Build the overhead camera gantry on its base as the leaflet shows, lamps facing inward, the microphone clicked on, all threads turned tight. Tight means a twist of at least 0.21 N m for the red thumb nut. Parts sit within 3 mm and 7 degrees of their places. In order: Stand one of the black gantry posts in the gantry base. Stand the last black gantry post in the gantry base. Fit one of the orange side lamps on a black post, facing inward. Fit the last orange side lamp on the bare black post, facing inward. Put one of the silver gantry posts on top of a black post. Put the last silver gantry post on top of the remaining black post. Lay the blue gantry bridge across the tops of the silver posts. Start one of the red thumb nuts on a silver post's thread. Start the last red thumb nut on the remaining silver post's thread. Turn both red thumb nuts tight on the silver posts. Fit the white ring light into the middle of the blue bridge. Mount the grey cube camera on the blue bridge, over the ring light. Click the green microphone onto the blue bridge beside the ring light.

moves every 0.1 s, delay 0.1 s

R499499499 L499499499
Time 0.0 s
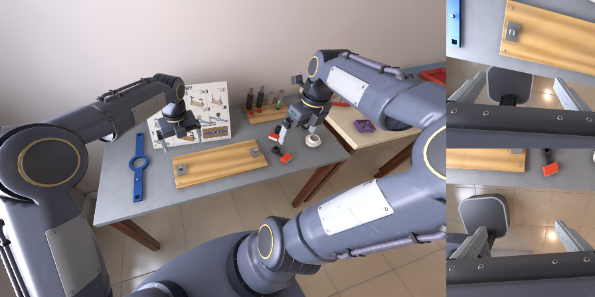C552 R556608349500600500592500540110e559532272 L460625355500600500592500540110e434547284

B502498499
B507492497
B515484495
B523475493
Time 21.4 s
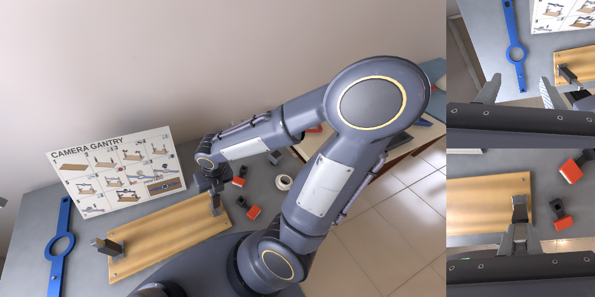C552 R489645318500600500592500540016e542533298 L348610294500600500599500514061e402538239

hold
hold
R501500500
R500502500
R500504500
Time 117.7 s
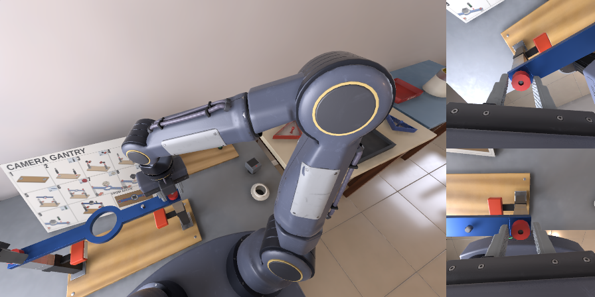C552 R459623307500600500582500557039e530532298 L372623268499600500599501489038e418534211

R502500499500445500500 L501499499500447500500
R501500499500445500500 L501499500500447501500
R501500500500445500500 L501500499500447500500
R501499500500444500500 L501500500501446500500
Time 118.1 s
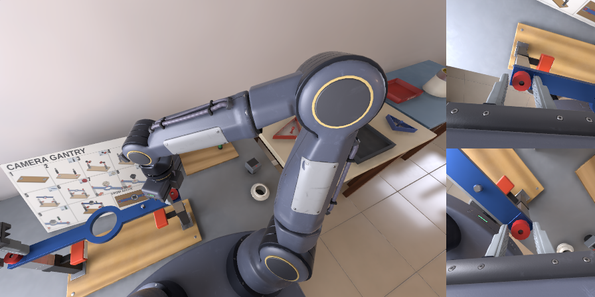C552 R459623307500600500514500599039e531533301 L372623268500600500577500563038e418533212

R501499499500444500500 L501499500500447500500
R501499499500445500500 L502499499500447500500
R501500500500444500500 L501499499500446500500
R501500499500445500500 L501499499500448500500
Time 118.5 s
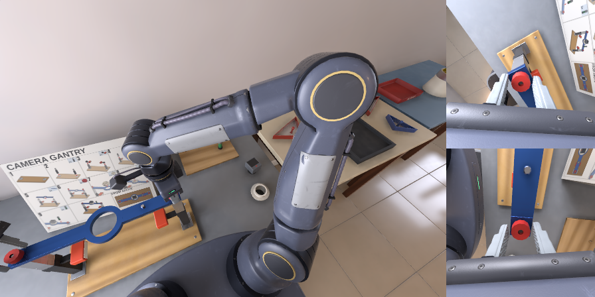C552 R459623307500600500435500576039e532535306 L372623268500600500507500600038e418533212

R501500499500445500500e503507514 L501499499500448500500
R502499499500445500500 L501499499501447500500
R502500500500444500500 L501499500501446500500
R501500499500448501461 L501499499500450500461
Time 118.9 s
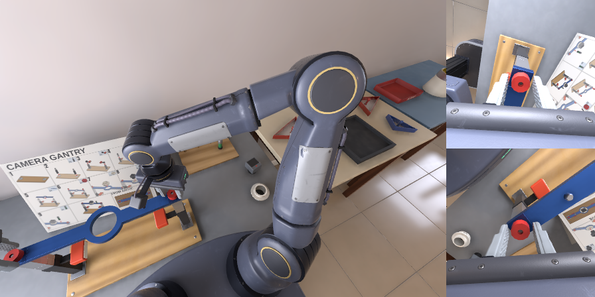C552 R459623307501600500400501503039e533538311 L372623267500600500434500575038e419533212

R501500499499467500500 L501500500500468500500
R501499500500488500500 L502500500500488500500
L502499499
hold
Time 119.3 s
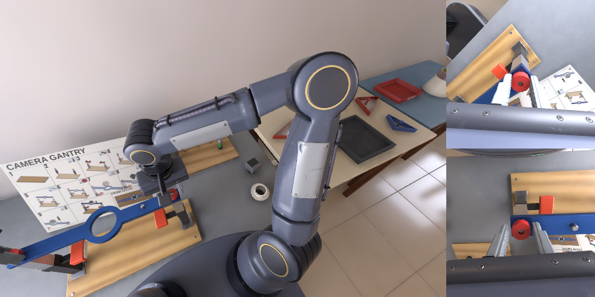C552 R459623307500600500411500455031e533540315 L372623268500600500406500535028e419533213

hold
R501499499500504500500 L501499499500504500500
R501499499500523500500 L501499499500522500500
R501500499500544500500 L501499499500542500500
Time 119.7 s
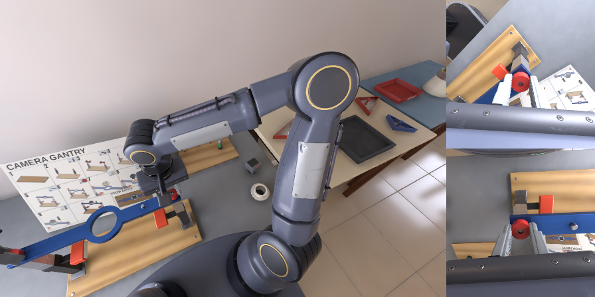C552 R459623307500600500410500457027e533540314 L372623267500600500407500538027e419533212

R501500499500554500500 L501499499500552500500
R501500499500555500500 L501499499500553500500
R501500499500556500500 L501499499500554500500
R501500499500555500500 L501499499500553500500
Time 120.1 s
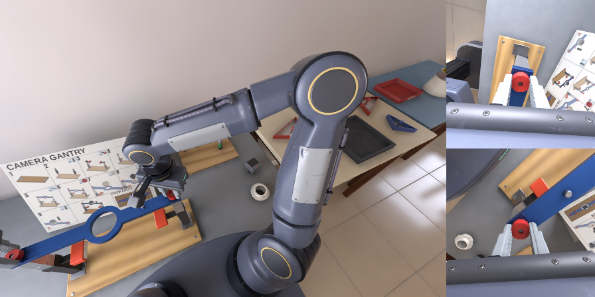C552 R459623307501600500404501529027e532537309 L372623268500600500454500589027e419533212

R501500499500556500500 L501499499500554500500
R501500500501556500500 L501499499500554501500
R501500500501555500500 L501499499500553501500
R501500500501557500500 L501499499499554500500e496501498
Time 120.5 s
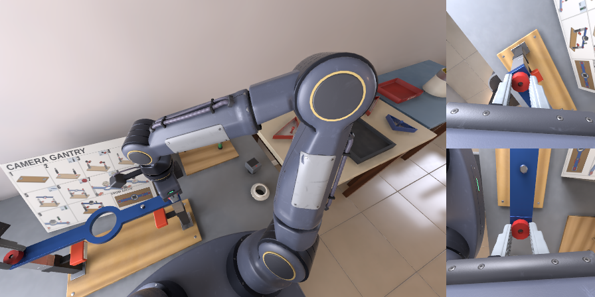C552 R459623307501600500456501590027e532535305 L372623268500600501531499595027e418533212

R501500500501556500500 L501499500499553500500
R501500500501555500500 L501499499499553501500
R502500500501555500500 L501499499500553501500
R502500500501555500500 L501499499500553501500
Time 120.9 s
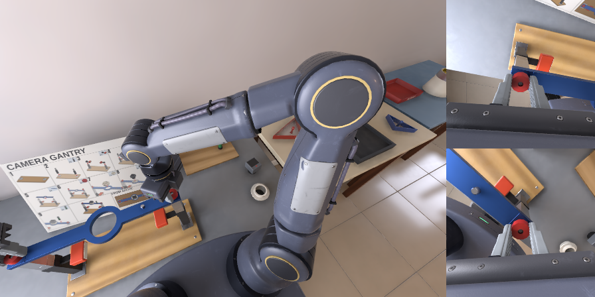C552 R459623307500600499539500592027e531533300 L372623268500600501591500542027e417534211

R502500500501556500500 L500499499499554501500
R502500500501556500500 L500499499499554501500
R502500500500556500500 L500499499500554501500
R502500500500556499500 L500499498500553501500
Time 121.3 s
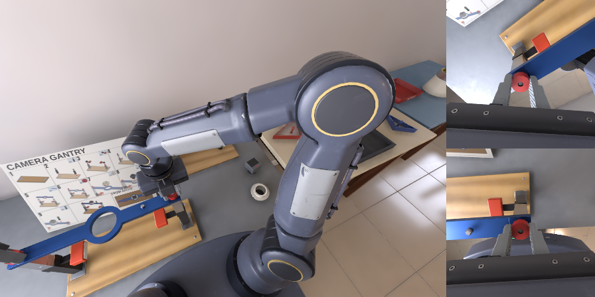C552 R459623306500600500594500533027e530532296 L373623268500600501593500464027e417534211

R502500500500555499500 L499499499499553501500
R502500500501556499500 L499499499500554501500
R503500500501556499500 L499499499500553501500
R503500500500557500500 L500499498500554501500
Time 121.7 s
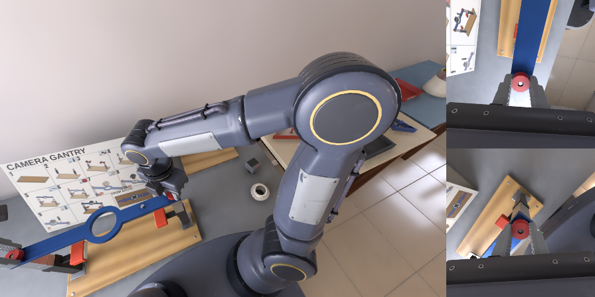C552 R459623306500600500588500453027e528531293 L373623268501600500540500408027e417534210

R503500500500557500500 L499499499500554501500
R503500500500552499512 L499499499500550501512
R502500500500532499500 L499499499500531501500
L499499499500512501500
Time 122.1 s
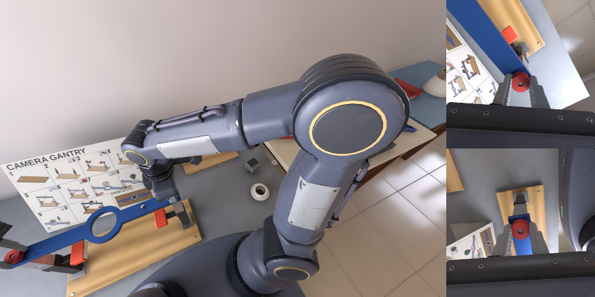C552 R459623307500600500525500403027e527530289 L373623268501600500464500407027e416534210

R503500500500502500500
R502500499500500500500
R501499499
hold
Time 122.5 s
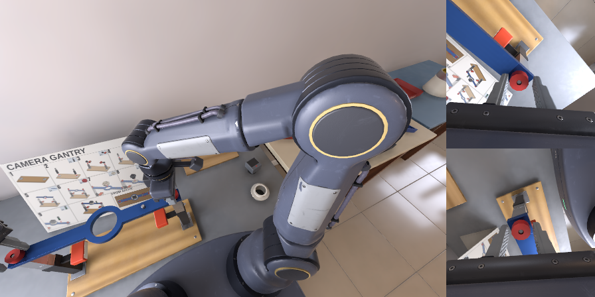C552 R460623307500600500514500401039e527530289 L372623268500600500454500411039e416534210

hold
hold
R501499500500477500500 L502499499500477500500
R501499500500453500500 L502499499500455500500
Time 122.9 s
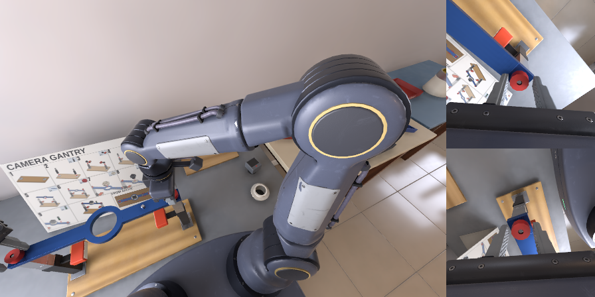C552 R459623307500600500515500401039e527530289 L372623268500600500454500411039e416534210

R501499500500444500500 L501499500500447500500
R502499499500445500500 L501499500500447500500
R501499499500445500500 L501499499500447500500
R501500500500445500500 L501499499500447500500
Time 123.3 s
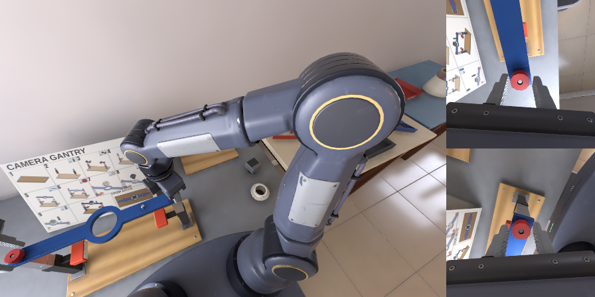C552 R459623307500600500579500439039e528531292 L372623268500600500525500403039e417534211

R501500500500444500500 L501499500500446500500
R502500499500444500500 L501499500500446500500
R501499499499444500500 L502499500500447500500
R501499500499445500500 L502499499500447500500
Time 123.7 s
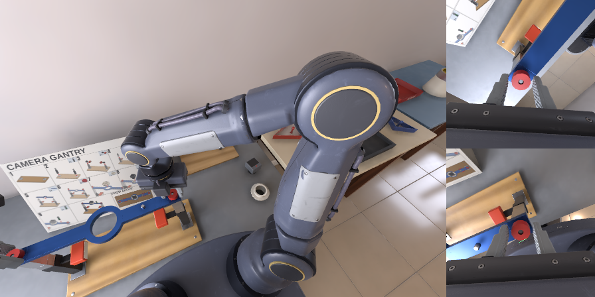C552 R459623307500600500598500518039e530531295 L372623268500600500587500451039e417534211

R501500500500444500500 L501499499500446500500
R501500499500444500500 L501499500500447500500
R501500499500444500500 L501500500500447500500
R501499499500444500500 L501500499500446500500
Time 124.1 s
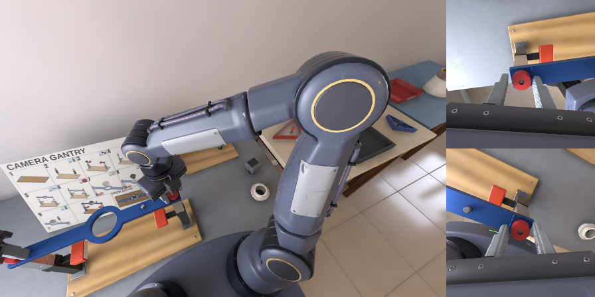C552 R459623307501600500553500585039e530533299 L372623268500600500596500528039e418534211

R502499499500444500500 L501499499500446500500
R501499500500444500500 L501499499500446500500
R501500500500446500500 L501499499500448500500
R501500499499445500500 L501499499501447500500
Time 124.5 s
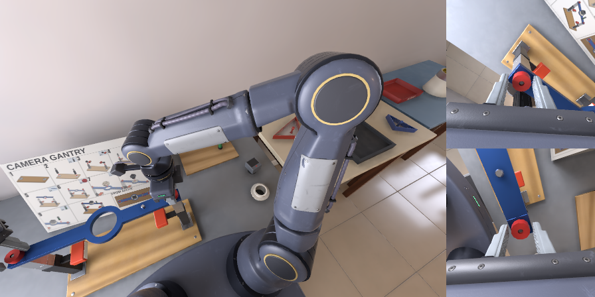C552 R459623307501600500472500596039e531534303 L372623268500600500546500589039e418533212

R502500499500445500500e503506514 L501499500501447500500
R501499500500444501500 L501499499500447500500
R501499500500444500500 L502499500500447500500
R501500499500445500500 L502499499500447500500
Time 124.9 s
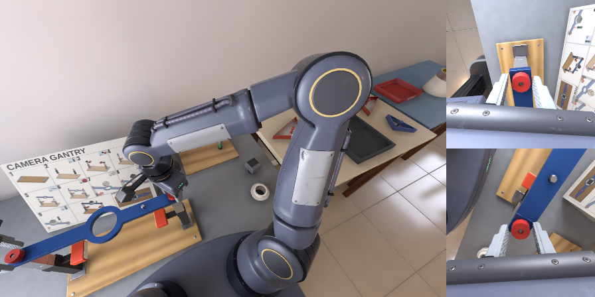C552 R459623307500600500410500543039e533537309 L372623268500600500468500595039e418533212

R501500499500445500500 L501499499500446500500
R501499500500449500461 L501499499500451500461
R501499499500467500500 L501500500500468500500
hold
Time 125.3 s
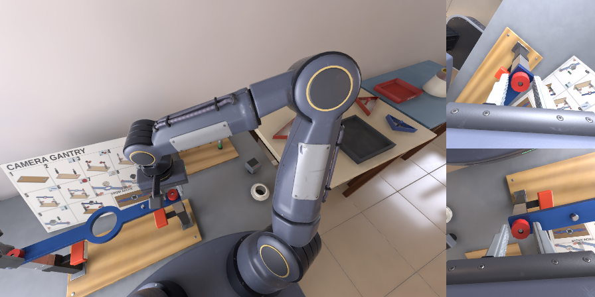C552 R459623307500600500406500465039e533539314 L372623267500600500411500545039e419533212

L501499499
hold
R501500500500500500500
R501500500500504500500 L501499499500504500500
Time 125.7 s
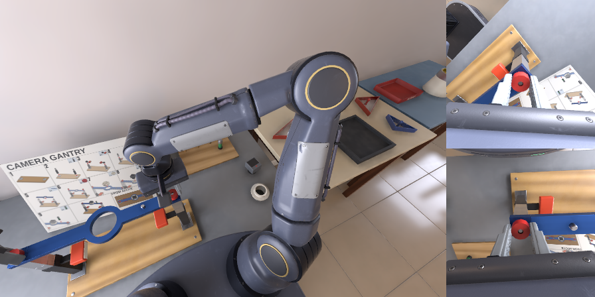C552 R459623307500600500411501455029e533540315 L372623268500600500407500536028e419533213

R502500500500523500500 L501499499500522500500
R502500499500544500500 L501499499500542500500
R501500499500554500500 L501499499500552501500
R501500499500556500500 L501499499500554501500
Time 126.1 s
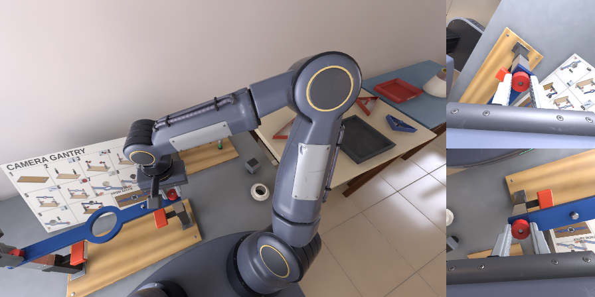C552 R459623307500600500401500487029e533538312 L372623268500600500423500563028e419533212

R501500500500555500500 L501499499500553500500
R501500500501557500500 L501499499500554500500
R501500499501556500500 L501499499499553500500
R501500499501556500500 L501499499499554500500
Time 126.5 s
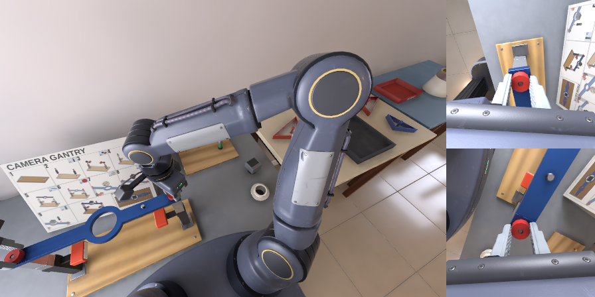C552 R459623307501600500424501565029e532536307 L372623268500600501492499600028e419533212

R501500500500555500500 L501499499500553500500
R501500500500556500500 L501499499500554501500e497502497
R502500500501556500500 L501499499499554501500
R502500500501555500500 L501499499499553501500
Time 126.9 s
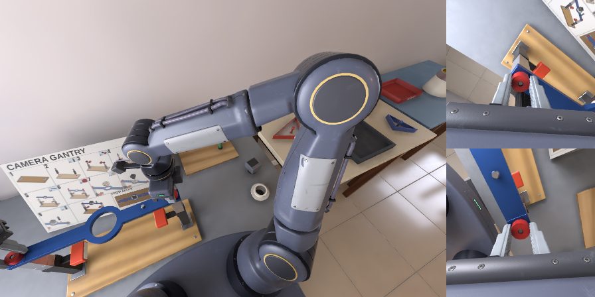C552 R459623307500600499498501600029e531534302 L372623268500600501566499575028e418534211

R501500500501555500500 L500499499500553500500
R501500500501556500500 L500499499500554501500
R502500500500556500500 L500499499500553501500
R502500500500556500500 L500499499500553501500
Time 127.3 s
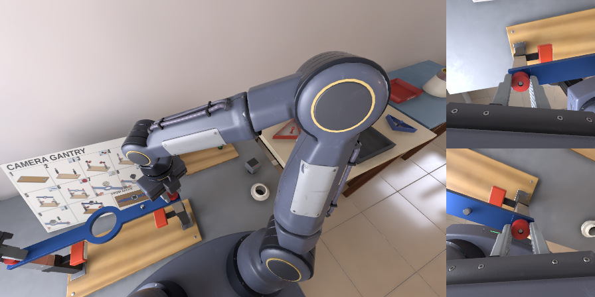C552 R459623306500600500573500569029e530532298 L372623268500600501600500504027e417534211

R502500500501555499500 L500499499500553501500
R502500500500555499500 L500499499500553501500
R502500500500556500500 L500499499500554501500
R502500500500555500500 L500499499500553501500
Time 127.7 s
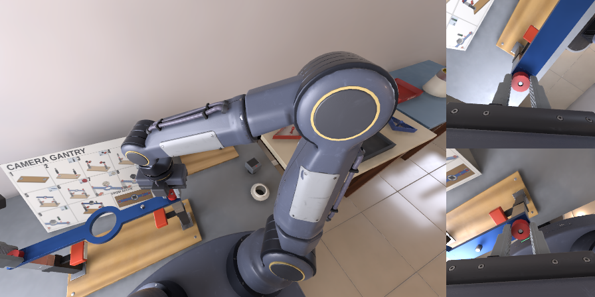C552 R459623307500600500600500491029e529531295 L372623268500600501572500431027e417534211

R502500500500555499500 L500499499500553501500
R502500500500556499500 L500499499500554501500
R502500499500557499500 L500499499500554501500
R502500499500553500510 L500499499500551501512
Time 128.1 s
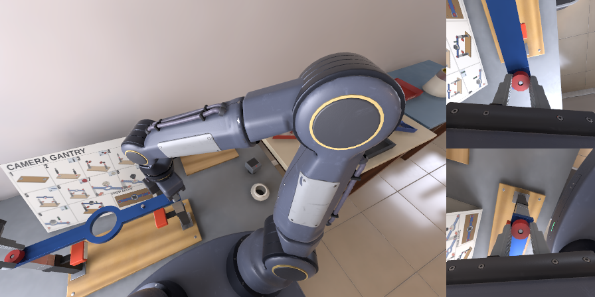C552 R459623307500600500561500421029e528530291 L372623268500600500501500400027e417534210

R502500500500531500500 L500499499500531501500
R502500500500511499500
hold
hold
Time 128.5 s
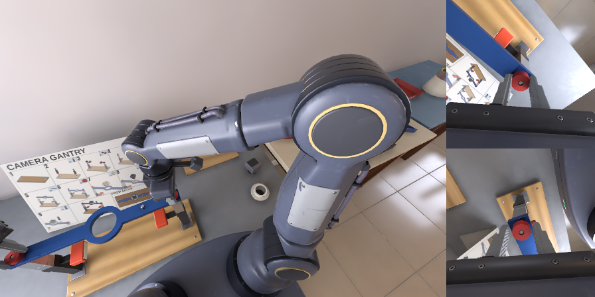C552 R459623307500600500515500401039e527530288 L372623268500600500454500411029e416534210

L501499500500500500500
R501499499500496501500 L502499500500497500500
R501499499500477501500 L502499499500478500500
R501499499500456500500 L501499499500457500500
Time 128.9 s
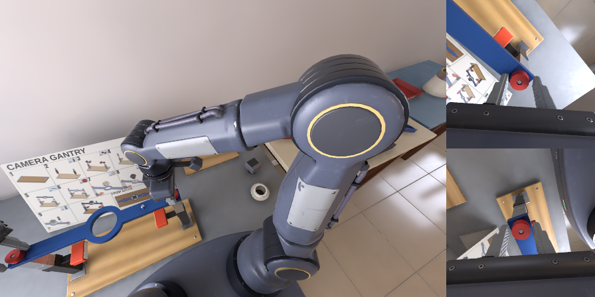C552 R459623307500600500517500401039e527530289 L372623268500600500456500410039e416534210

R501499500500446500500 L501499500500448500500
R501499500500444500500 L501499500500446500500
R501499499500445500500 L501499500500448500500
R501499499500444500500 L501499499500447500500
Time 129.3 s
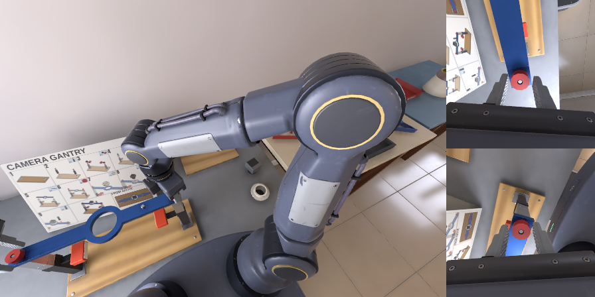C552 R459623307500600500579500438039e528531292 L372623268500600500525500403039e417534210

R501500500500444500500 L501499499500446500500
R502500500500443500500 L502499500500446500500
R502500499500445500500 L502499500500447500500
R501499499500445500500 L501499499500447500500
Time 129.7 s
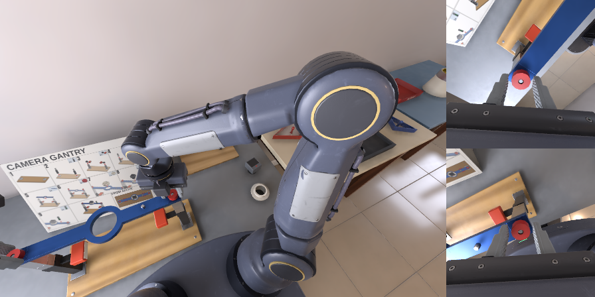C552 R459623307500600500598500518039e530532296 L372623268500600500587500451039e417534211

R501499499500445500500 L501499499500447500500
R501499500500445500500 L501499500500447500500
R501500500500444500500 L501500500501446500500
R501500500500444500500 L501500499501447500500
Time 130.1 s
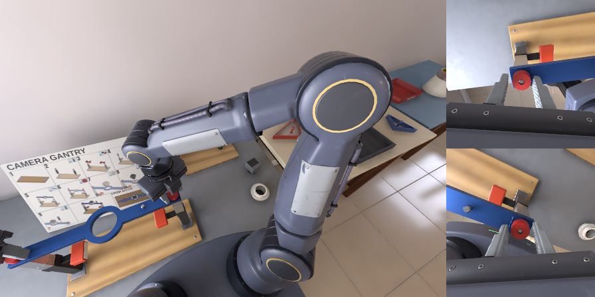C552 R459623307500600500553500585039e531533299 L372623268500600500596500528039e418534212

R501500499500444500500 L501499499500447500500
R501499499500445500500 L502499499500447500500
R501499500500445500500 L501499499500446500500
R501499499500445500500 L501499499500447500500
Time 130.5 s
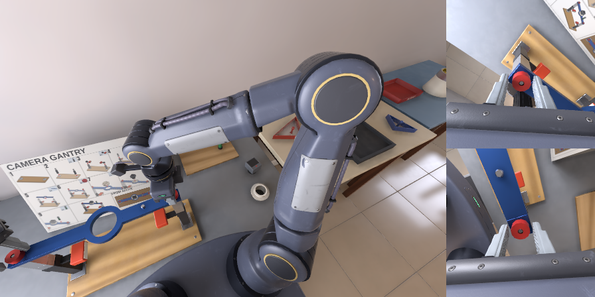C552 R459623307500600500472500596039e532534303 L372623268500600500546500589039e418533212

R501500499500443500500 L501499499500446500500
R502500500500443500500e502507515 L501499500501446500500
R502500500500444500500 L501499500501446500500
R501500499500445500500 L502499500500447500500
